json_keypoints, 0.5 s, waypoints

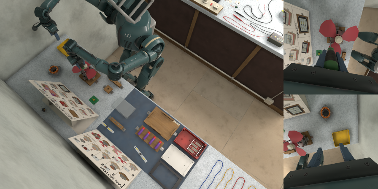R 471 -323 295, 1 0 -100, 18 -98 0, 56. L 453 -42 248, -1 0 -100, -100 -2 1, 29. Base. Camera 599 780 1422, -25 -31 -92, -77 64 0
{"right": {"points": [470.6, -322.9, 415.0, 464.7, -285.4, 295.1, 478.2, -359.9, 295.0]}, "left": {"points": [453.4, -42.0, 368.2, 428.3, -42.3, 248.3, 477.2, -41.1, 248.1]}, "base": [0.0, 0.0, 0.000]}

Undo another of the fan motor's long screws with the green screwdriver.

{"right": {"points": [470.9, -323.0, 414.9, 465.0, -285.5, 295.0, 478.4, -360.0, 294.9]}, "left": {"points": [454.2, -41.1, 366.2, 450.4, -49.9, 246.2, 457.6, -30.2, 246.3]}, "base": [0.0, 0.2, 0.000]}
